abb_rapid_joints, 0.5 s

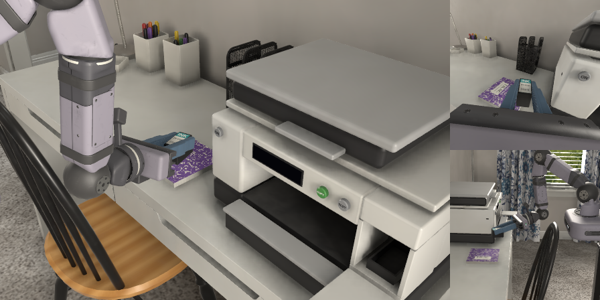R joints 32 52 137 130 80 -7, 515 -42 114, 91 32 -27, 33 -94 0, 31. Torso joints 751. Camera 25 -710 604, 58 62 -53, 74 -68 0
MoveAbsJ [31.9,51.8,137.0,130.5,80.1,-7.2], vmax, fine, tool0;
g_MoveTo 31.0;
Set_torso [750.7];

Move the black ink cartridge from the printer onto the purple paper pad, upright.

MoveAbsJ [12.9,60.9,125.9,146.2,80.2,-4.1], vmax, fine, tool0;
g_MoveTo 0.1;
